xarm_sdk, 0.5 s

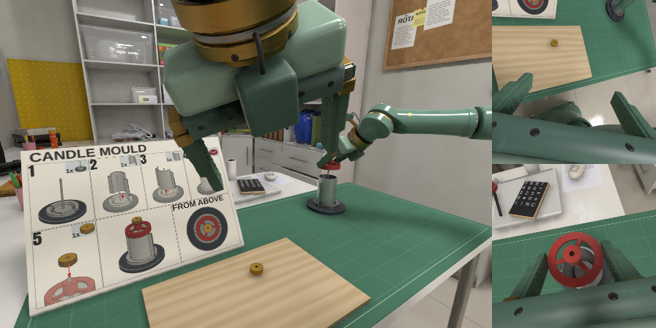R 669 -392 918, 72 -6 -69, -7 -100 1, 73. L 385 130 1053, 35 -52 -77, -51 -80 31, 110. Camera 213 289 1105, 78 -58 -24, -59 -80 0
right.set_servo_cartesian([669.1, -392.5, 918.2, 179.5, -46.6, -3.7])
right.set_gripper_position(564)
left.set_servo_cartesian([385.3, 129.9, 1053.0, 158.3, -33.5, -20.2])
left.set_gripper_position(850)

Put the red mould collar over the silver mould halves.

right.set_servo_cartesian([669.5, -393.1, 893.6, 179.9, -46.9, -4.5])
right.set_gripper_position(487)
left.set_servo_cartesian([385.2, 129.9, 1053.0, 158.3, -33.6, -20.2])
